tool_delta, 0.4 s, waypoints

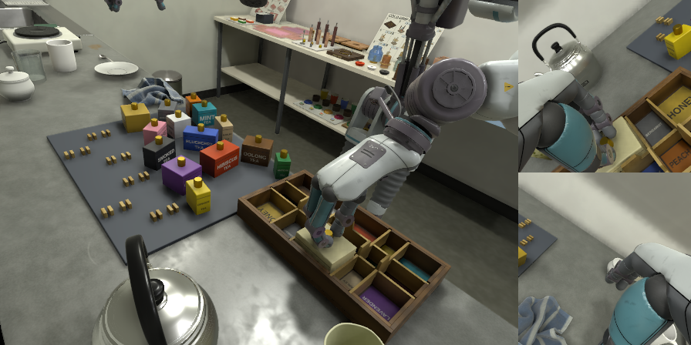R -342 177 1086, 0 100 0, -76 0 -64, 119, tips 21 -14 152, 30 130 154, 6 130 155. L 151 360 382, -1 100 -2, 86 2 51, 9, tips 21 -44 153, 34 -72 155, 9 -73 155. Base. Camera 1339, 6 56 82, 99 -10 0

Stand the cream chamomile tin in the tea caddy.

R500500500t500500500 L500500493500500500521t500512500i500489500m500489500 B500500500
